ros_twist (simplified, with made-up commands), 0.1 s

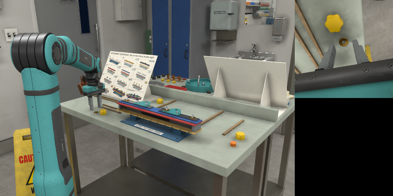R 561 213 32, 0 -1 -100, -97 26 0, 41. Base. Camera -461 -635 477, 85 44 -30, 46 -89 -3

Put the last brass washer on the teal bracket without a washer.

twist: {linear: {x: 0.000, y: 0.000, z: 0.000}, angular: {x: 0.00, y: 0.00, z: 0.00}}
gripper: {position: 0.041}
cmd_vel: {linear: {x: 0.000, y: 0.000}, angular: {z: 0.00}}
